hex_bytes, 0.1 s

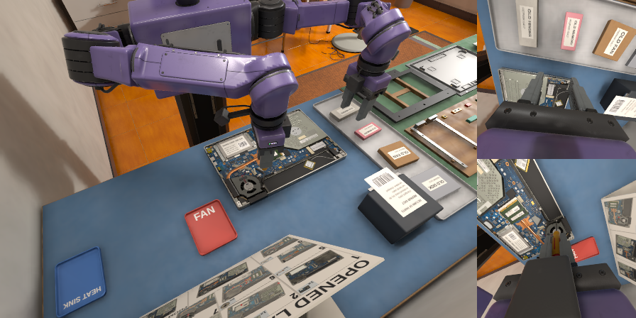R 42 452 357, 0 100 0, 15 0 -99, 16. L 304 469 540, 0 100 0, 46 0 -89, 50. Base. Camera 1390, -3 78 62, 100 4 0

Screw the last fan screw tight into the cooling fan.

7FD8077FE8027FC522FEE800800800800800800776800800800
